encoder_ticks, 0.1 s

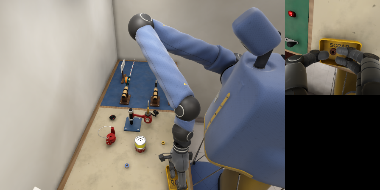R joints 115 -15 -96 125 -55 6 -56, 283 321 28, -7 19 -98, 33 -92 -21, 16, tips 0 -20 159, 15 18 161, -15 19 160. Torso joints 513. Camera 327 718 781, 22 -76 -61, -96 -28 0
3362,1881,956,3475,1419,2122,1406,16,0,-20,159,15,18,161,-15,19,160,513

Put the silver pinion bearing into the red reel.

3384,1894,980,3473,1414,2154,1431,32,0,-28,159,15,27,161,-15,28,160,513
